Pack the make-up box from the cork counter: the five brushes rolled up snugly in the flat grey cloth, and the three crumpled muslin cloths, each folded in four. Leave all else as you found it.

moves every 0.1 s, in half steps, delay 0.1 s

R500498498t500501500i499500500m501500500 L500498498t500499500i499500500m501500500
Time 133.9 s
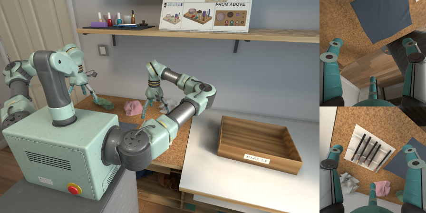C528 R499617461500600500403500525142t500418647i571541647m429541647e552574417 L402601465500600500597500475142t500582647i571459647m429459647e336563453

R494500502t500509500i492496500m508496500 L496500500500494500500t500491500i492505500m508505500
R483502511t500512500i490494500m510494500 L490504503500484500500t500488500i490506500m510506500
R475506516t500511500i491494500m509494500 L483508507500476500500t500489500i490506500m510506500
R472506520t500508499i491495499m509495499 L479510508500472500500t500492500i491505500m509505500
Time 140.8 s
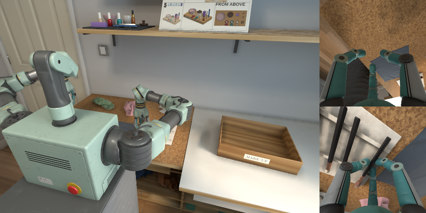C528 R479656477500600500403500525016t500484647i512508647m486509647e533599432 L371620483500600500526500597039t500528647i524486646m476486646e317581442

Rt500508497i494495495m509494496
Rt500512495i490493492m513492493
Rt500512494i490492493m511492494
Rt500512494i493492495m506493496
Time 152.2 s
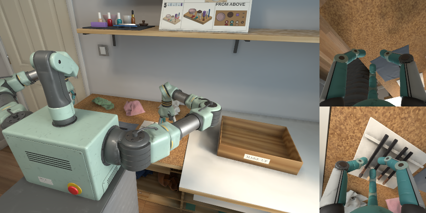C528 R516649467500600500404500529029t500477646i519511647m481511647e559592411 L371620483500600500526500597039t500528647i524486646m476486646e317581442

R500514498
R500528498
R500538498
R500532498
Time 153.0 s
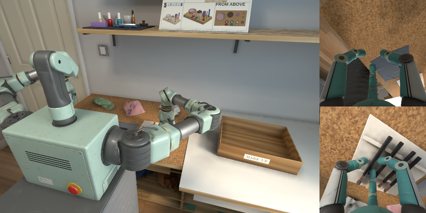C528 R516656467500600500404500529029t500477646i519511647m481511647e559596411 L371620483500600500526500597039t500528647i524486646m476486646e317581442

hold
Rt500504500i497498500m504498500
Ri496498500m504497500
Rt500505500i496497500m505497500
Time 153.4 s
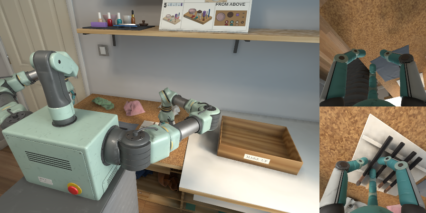C528 R516657467500600500404500529024t500480646i517510647m483510647e558597411 L371620483500600500526500597039t500528647i524486646m476486646e317581442

Rt500504500i496497500m505497500
Rt500504500i496497500m505497500
Rt500504500i495498500m505497500
Rt500499500i495497500m505497500
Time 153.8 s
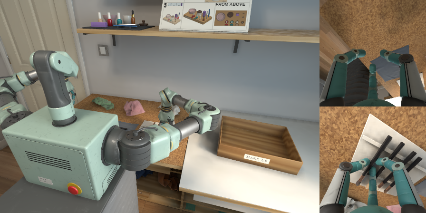C528 R516657467500600500404500529015t500484647i513508647m488507647e558597411 L371620483500600500526500597039t500528647i524486646m476486646e317581442

Ri495497499m506496499
Ri495496499m501499499
Ri495497499
Ri496497500
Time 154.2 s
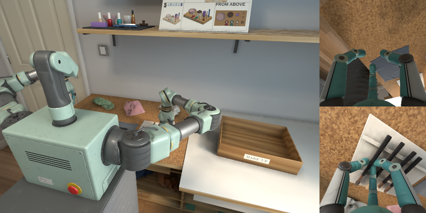C528 R516657467500600500404500529010t500481647i509505647m491506647e558597411 L371620483500600500526500597039t500528647i524486646m476486646e317581442

Rt500503499i498498499m503498499
Rt500508497i494496496m509494496
Rt500512495i489493492m513492493
Rt500512494i488492491m512492492
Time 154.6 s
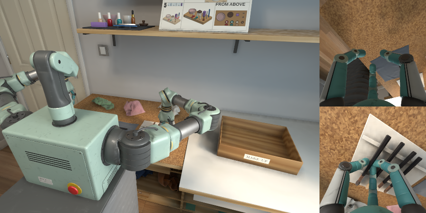C528 R516657467500600500404500529006t500483647i506504646m494505646e558597411 L371620483500600500526500597039t500528647i524486646m476486646e317581442

Rt500512495i488492492m512492492
Rm512492492
hold
hold
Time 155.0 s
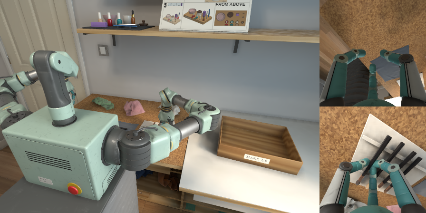C528 R516657467500600500404500529005t500483647i506504646m494504645e558597411 L371620483500600500526500597039t500528647i524486646m476486646e317581442

R500486498
R500474498
R498466498
R498466498
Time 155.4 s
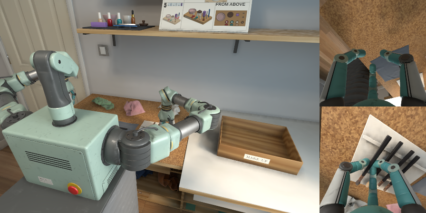C528 R516654467500600500404500529005t500483647i506504646m494504645e558596411 L371620483500600500526500597039t500528647i524486646m476486646e317581442

R496470498
R494474498500498500500
R490480499500486500500
R482484501500472500500
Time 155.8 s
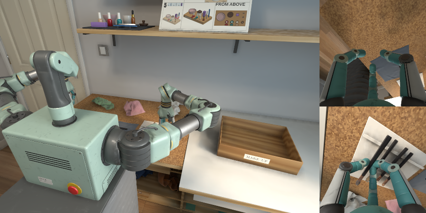C528 R515649467500600500404500527005t500483647i506504646m494504645e558592412 L371620483500600500526500597039t500528647i524486646m476486646e317581442

R470486502500462500500
R458488505500460500500
R445488506500460500500
R435488507500458500500
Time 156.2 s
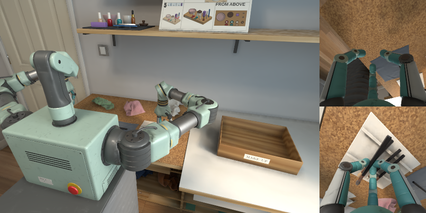C528 R508647469500600500400500504005t500483647i506504646m494504645e555590415 L371620483500600500526500597039t500528647i524486646m476486646e317581442

R427490509500458500500
R421490510502458500500
R417492510502460500500
R415490510502460500500
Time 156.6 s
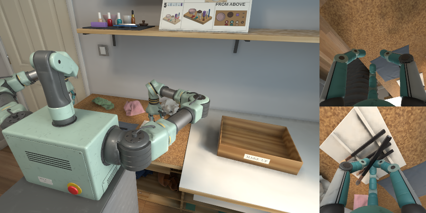C528 R495646471500600500402500479005t500483647i506504646m494504645e547588423 L371620483500600500526500597039t500528647i524486646m476486646e317581442

R415492510500460500500
R419494510500460502500
R423496508500460502500
R429496509500460502500
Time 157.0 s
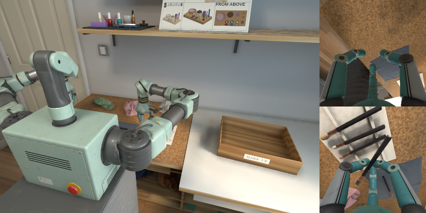C528 R482645472500600500409500458005t500483647i506504646m494504645e539587429 L371620483500600500526500597039t500528647i524486646m476486646e317581442

R433496507500462500500
R435498507500464500500
R435500507502466500500
R435502507502466500500
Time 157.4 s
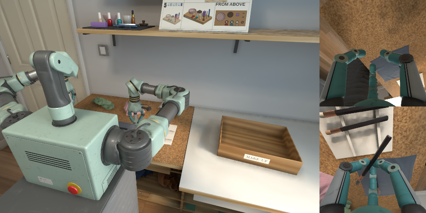C528 R468645474500600500423500437005t500483647i506504646m494504645e527585435 L371620483500600500526500597039t500528647i524486646m476486646e317581442

R433504507502466500500
R433506505500466500500
R433506507500466502500
R435506505500466502500
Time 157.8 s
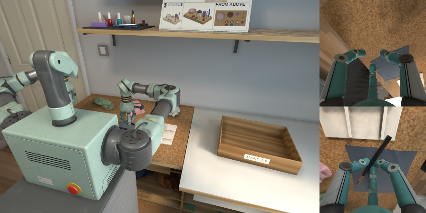C528 R458647476500600500435500424005t500483647i506504646m494504645e519585438 L371620483500600500526500597039t500528647i524486646m476486646e317581442

R439508506502466502500
R446508504502466500500t500512494i489493493
R452510504502468500500
R460508503500468500500i488492492
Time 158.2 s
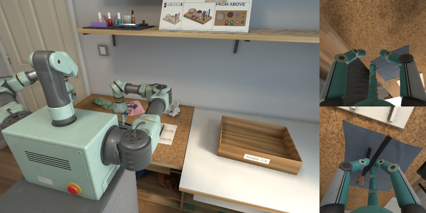C528 R447648477500600500452500412005t500484647i506504646m494504645e509585441 L371620483500600500526500597039t500528647i524486646m476486646e317581442

R470510502500468500500t500511495
R478510500500468500500e471514506
R486510499500478500500
R492508497
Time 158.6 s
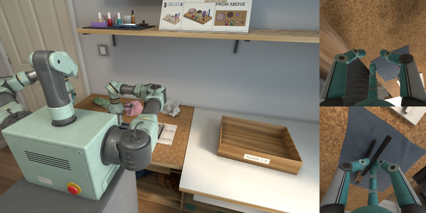C528 R442651478500600500470500405005t500484647i506504646m494504645e503586443 L371620483500600500526500597039t500528647i524486646m476486646e317581442

R496508498
R498510498
R498512498
R498512498
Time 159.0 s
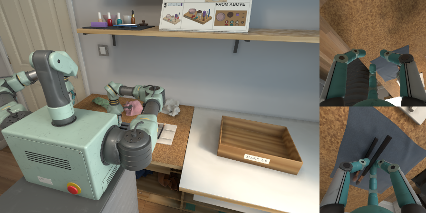C528 R441653478500600500473500404005t500484647i506504646m494504645e502588443 L371620483500600500526500597039t500528647i524486646m476486646e317581442

R500512498
R500510498
R500506496
R500502496
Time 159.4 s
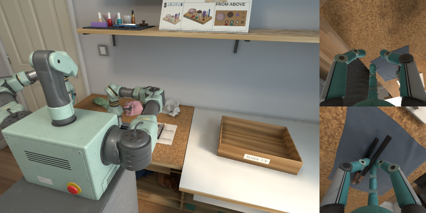C528 R440655478500600500473500404005t500484647i506504646m494504645e501589443 L371620483500600500526500597039t500528647i524486646m476486646e317581442

hold
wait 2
R502500496500498500500
R500502494t500508496i491494494m509494494
Rt500503499i497498498m503498498
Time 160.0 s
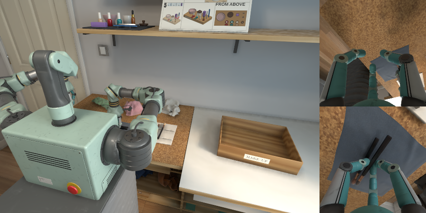C528 R440656478500600500473500404005t500484647i506504646m494504645e501590443 L371620483500600500526500597039t500528647i524486646m476486646e317581442

R500500496t500499500i501500500m499500500
Rt500498500i502501500m498501500
Rt500497500i503501500m497501500
Rt500496500i503502500m496502500
